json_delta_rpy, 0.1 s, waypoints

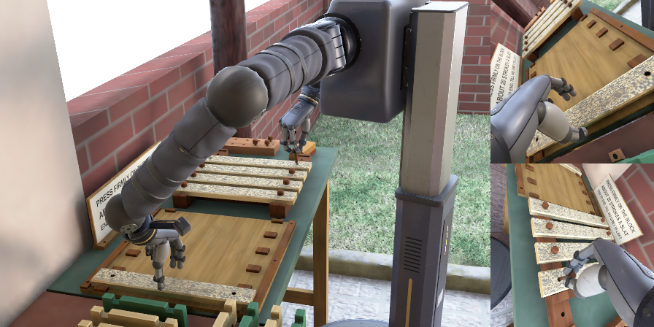R 299 -106 90, 0 0 -100, 38 93 0, 5, tips 15 36 124, 23 50 124, 6 61 125, -10 43 56, -22 42 51. L 262 525 46, 0 0 -100, -28 96 0, 61, tips 15 -9 124, 24 -85 126, 7 -84 125, -10 -40 66, -22 -39 59. Base. Camera -424 1211 691, 52 -76 -39, -83 -55 -5

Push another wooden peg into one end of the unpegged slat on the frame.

{"right": {"position": {"x": -0.7, "y": 0.8, "z": -6.0}, "grip": 0.00, "thumb": {"thumb_x": -1.0, "thumb_y": 19.0, "thumb_z": -7.0}, "index": {"index_x": -1.0, "index_y": -2.0, "index_z": 0.0}, "middle": {"middle_x": -0.7, "middle_y": -15.2, "middle_z": -6.9}, "ring": {"ring_x": -0.1, "ring_y": 0.3, "ring_z": -0.2}, "little": {"little_x": 0.4, "little_y": 0.0, "little_z": 0.0}}, "left": {"position": {"x": -0.1, "y": 0.7, "z": 0.9}, "thumb": {"thumb_x": 0.0, "thumb_y": 0.2, "thumb_z": 0.0}, "index": {"index_x": 0.0, "index_y": 0.6, "index_z": 0.0}, "middle": {"middle_x": 0.0, "middle_y": 0.3, "middle_z": 0.0}, "ring": {"ring_x": 0.0, "ring_y": 0.1, "ring_z": 0.0}, "little": {"little_x": 0.3, "little_y": -0.4, "little_z": -0.7}}}
